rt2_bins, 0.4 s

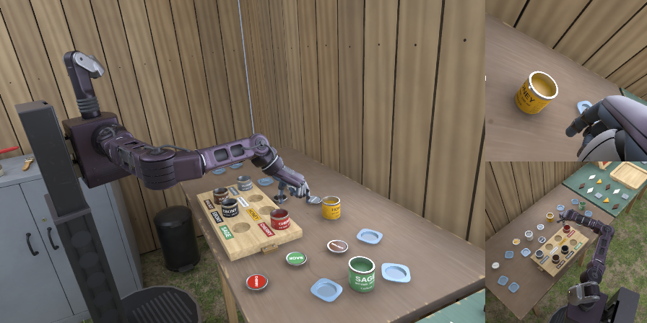R 415 -577 915, 0 1 -100, 69 -72 0, 45, tips 12 0 105, 12 78 106, 5 37 62, -8 34 53, -18 33 47. Base. Camera -158 -1182 1374, 52 77 -36, 79 -59 -12

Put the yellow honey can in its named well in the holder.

0 194 107 127 128 128 128 114 128 128 128 128 128 128 128 128 128 128 128 130 128 128 130 128 128 128
